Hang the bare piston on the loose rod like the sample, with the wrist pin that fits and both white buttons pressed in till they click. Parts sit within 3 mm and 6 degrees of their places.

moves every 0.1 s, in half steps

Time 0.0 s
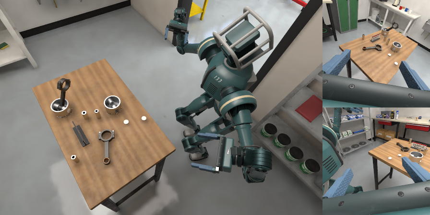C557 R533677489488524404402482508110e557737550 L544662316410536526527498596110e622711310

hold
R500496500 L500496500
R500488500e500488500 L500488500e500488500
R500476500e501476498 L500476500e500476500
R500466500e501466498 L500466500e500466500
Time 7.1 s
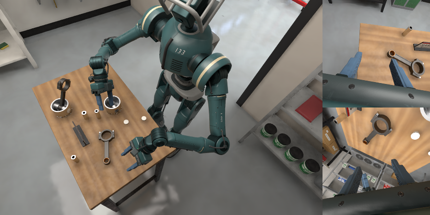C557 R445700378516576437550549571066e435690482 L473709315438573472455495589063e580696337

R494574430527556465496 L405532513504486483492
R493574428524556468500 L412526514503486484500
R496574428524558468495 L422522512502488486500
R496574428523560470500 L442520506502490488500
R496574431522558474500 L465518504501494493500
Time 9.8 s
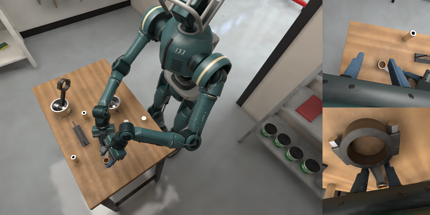C557 R441747348507588453599501516030e456696447 L451717319452582468445500584055e548698341

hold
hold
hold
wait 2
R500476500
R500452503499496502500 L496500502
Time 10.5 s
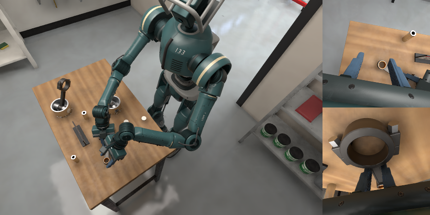C557 R442746348507588454599500516022e455696447 L451717319452582468445500584055e548698341

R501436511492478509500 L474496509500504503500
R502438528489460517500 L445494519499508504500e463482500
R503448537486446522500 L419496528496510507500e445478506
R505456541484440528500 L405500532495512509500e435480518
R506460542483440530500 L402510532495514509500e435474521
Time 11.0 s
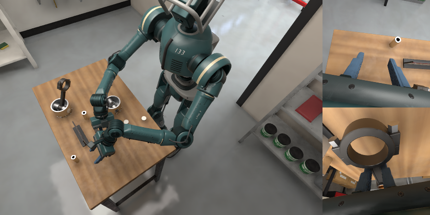C557 R442732356511585448584520551022e447696458 L434717324446579471451499587055e536694343

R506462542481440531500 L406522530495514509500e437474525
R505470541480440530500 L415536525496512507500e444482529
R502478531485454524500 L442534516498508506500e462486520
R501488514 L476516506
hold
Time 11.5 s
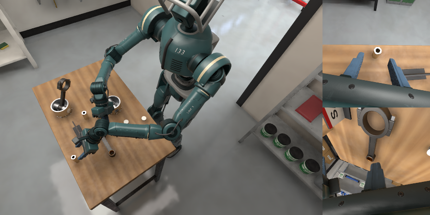C557 R444724364515580442548546575000e441695470 L416723330440575473459500591055e524688349

hold
R500502500
R500500500500500500514
L490510497
R500500500500500500528 L477524493
